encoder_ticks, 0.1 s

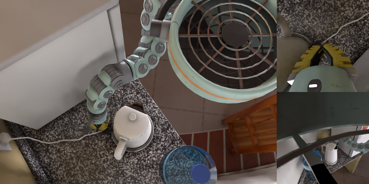R joints -33 9 -25 19 -30 -31 -43, 441 413 93, 2 37 -93, 100 -2 1, 0. Torso joints 657. Camera 264 518 1034, 5 -27 -96, -98 -18 0
1669,2154,1769,2268,1707,1696,1562,0,657

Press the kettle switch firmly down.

1674,2152,1770,2262,1711,1703,1566,0,657
